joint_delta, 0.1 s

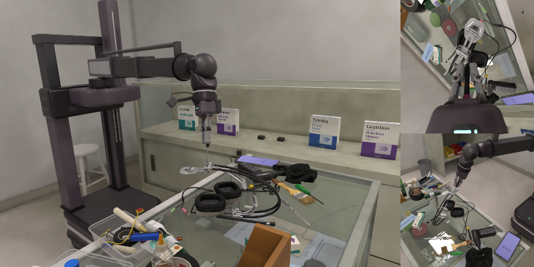R joints 16 242 241 -11 -75 -72, 1015 -305 194, 20 -24 -95, -82 50 -29, 10. Torso joints 630. Camera 1438 -846 396, -61 75 -26, 78 63 -3

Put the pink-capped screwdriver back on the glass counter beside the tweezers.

R500500500500500500490 T497
